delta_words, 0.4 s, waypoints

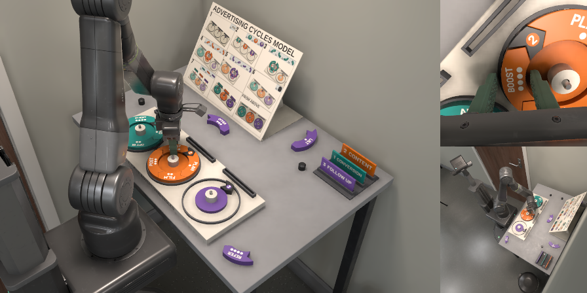R -141 996 1071, 0 100 1, 3 1 -100, 42. Base. Camera 1040, 0 68 73, 100 0 0

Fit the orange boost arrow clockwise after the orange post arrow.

R right 1 up 22 tipaway 0 open 1 B500500500
